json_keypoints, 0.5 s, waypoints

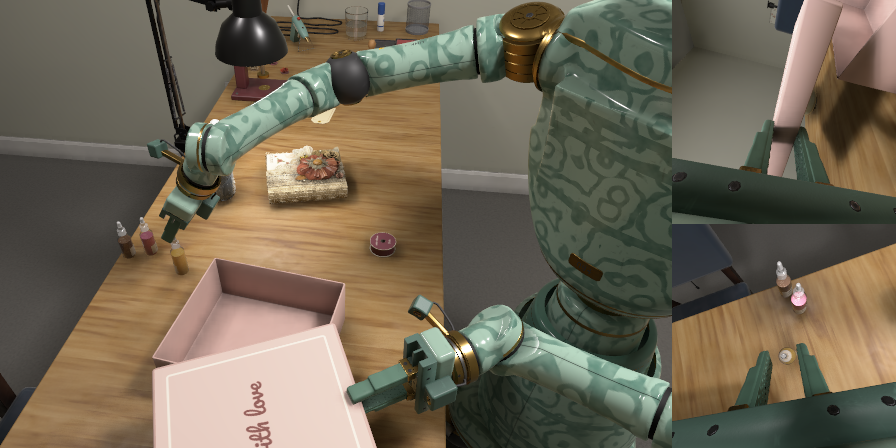R 660 -500 109, 32 -38 -87, -77 -63 -1, 29. L 626 -18 145, 97 -24 -5, -5 0 -100, 24. Camera 867 258 746, -45 -61 -65, -80 60 -1
{"right": {"points": [621.6, -454.6, 213.6, 679.4, -484.3, 109.7, 641.1, -515.6, 109.1]}, "left": {"points": [510.1, 10.9, 151.1, 625.2, -18.0, 122.8, 627.5, -18.2, 166.7]}}

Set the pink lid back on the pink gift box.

{"right": {"points": [579.3, -443.8, 282.8, 637.2, -473.4, 178.9, 598.9, -504.7, 178.3]}, "left": {"points": [509.9, 11.2, 151.1, 625.7, -17.8, 135.1, 626.7, -17.8, 155.1]}}
